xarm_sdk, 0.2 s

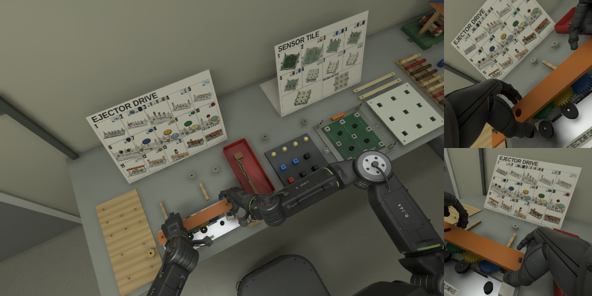R 502 130 67, 0 50 -86, 100 1 0, 32, tips 12 9 105, 12 69 105, 5 37 58, -9 34 51, -19 34 46. L 499 293 67, 0 1 -100, -100 -1 0, 44, tips 12 -11 104, 20 -68 106, 5 -68 105, -8 -34 51, -18 -33 46. Base. Camera 345 216 940, 37 -18 -91, -44 -90 0
right.set_servo_cartesian([501.7, 130.4, 67.5, 179.8, -30.2, 90.6])
right.set_gripper_position(341)
right.move_thumb(12.1, 8.5, 104.6)
right.move_index(12.0, 69.5, 105.4)
right.move_middle(5.2, 37.4, 58.5)
right.move_ring(-8.5, 33.8, 51.0)
right.move_little(-18.7, 34.1, 46.3)
left.set_servo_cartesian([498.9, 293.1, 67.4, 180.0, 0.4, -89.4])
left.set_gripper_position(469)
left.move_thumb(12.2, -10.8, 104.4)
left.move_index(19.6, -67.9, 105.5)
left.move_middle(5.5, -67.8, 105.3)
left.move_ring(-8.2, -34.2, 50.6)
left.move_little(-17.9, -33.2, 45.9)
base.move(0.0, 0.0, 0.0)

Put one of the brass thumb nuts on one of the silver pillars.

right.set_servo_cartesian([502.2, 127.8, 88.0, 179.8, -30.1, 90.6])
right.move_thumb(13.0, 8.7, 104.6)
right.move_index(12.0, 69.7, 105.4)
right.move_middle(5.2, 37.1, 61.2)
right.move_ring(-8.5, 34.7, 53.9)
right.move_little(-17.7, 32.6, 49.3)
left.set_servo_cartesian([498.4, 297.6, 85.0, 180.0, 0.4, -89.4])
left.set_gripper_position(473)
left.move_thumb(12.3, -10.4, 104.4)
left.move_index(19.5, -67.4, 105.5)
left.move_middle(5.4, -67.4, 105.3)
left.move_ring(-8.2, -34.2, 54.3)
left.move_little(-18.0, -33.3, 47.1)
base.move(0.0, -0.1, 0.0)
